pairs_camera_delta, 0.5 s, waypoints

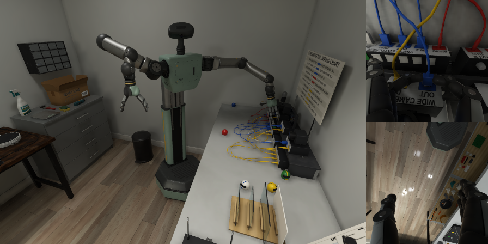R -298 -83 1070, 2 88 47, 99 -7 9, 126, tips 0 -75 145, 23 74 147, 0 74 147, -23 74 147. L 790 -64 1521, 30 91 30, 36 -40 84, 15, tips 0 19 128, 23 -95 135, 0 -14 131, -23 -103 128. Base. Camera 764, -2 -89 -46

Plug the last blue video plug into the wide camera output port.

R: position x=-1 y=+0 z=+0 rotation rx=-0.1 ry=+0.0 rz=-0.1 index index_x=+0 index_y=+0 index_z=+0 middle middle_x=+0 middle_y=+0 middle_z=+0 ring ring_x=+0 ring_y=+0 ring_z=+0 | L: position x=+3 y=+0 z=-1 rotation rx=+0.1 ry=+0.0 rz=+0.1 grip=-15 thumb thumb_x=+0 thumb_y=-10 thumb_z=-5 index index_x=+0 index_y=-4 index_z=-4 middle middle_x=+0 middle_y=+18 middle_z=-11 ring ring_x=+0 ring_y=+0 ring_z=+0 | base forward=+0 left=+0 turn_left=+0.0
